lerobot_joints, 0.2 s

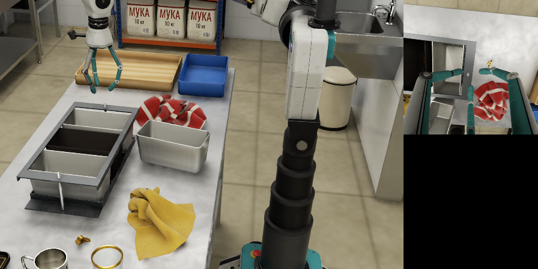R joints 106 24 -106 67 -76 85 -24, 645 -72 175, 4 0 -100, -42 -91 -2, 47, tips 0 -30 199, 26 15 199, -26 15 199. Torso joints 366. Base. Camera 173 1415 926, 8 -85 -51, -99 -11 3
{"j1.pos": 105.8, "j2.pos": 23.6, "j3.pos": -105.5, "j4.pos": 66.9, "j5.pos": -76.0, "j6.pos": 84.6, "j7.pos": -23.7, "grip.pos": 27, "thumb_x.pos": 0.0, "thumb_y.pos": -29.9, "thumb_z.pos": 199.0, "index_x.pos": 26.0, "index_y.pos": 15.3, "index_z.pos": 198.9, "middle_x.pos": -25.8, "middle_y.pos": 15.0, "middle_z.pos": 199.1, "t1.pos": 365.7, "forward.pos": 0.0, "left.pos": 0.0, "turn_left.pos": 0.0}

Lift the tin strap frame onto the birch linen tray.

{"j1.pos": 106.1, "j2.pos": 16.0, "j3.pos": -105.7, "j4.pos": 65.5, "j5.pos": -75.1, "j6.pos": 83.4, "j7.pos": 3.9, "grip.pos": 27, "thumb_x.pos": 0.0, "thumb_y.pos": -29.6, "thumb_z.pos": 198.9, "index_x.pos": 26.2, "index_y.pos": 15.2, "index_z.pos": 198.8, "middle_x.pos": -25.7, "middle_y.pos": 15.1, "middle_z.pos": 199.0, "t1.pos": 365.7, "forward.pos": 0.0, "left.pos": 0.0, "turn_left.pos": 0.0}
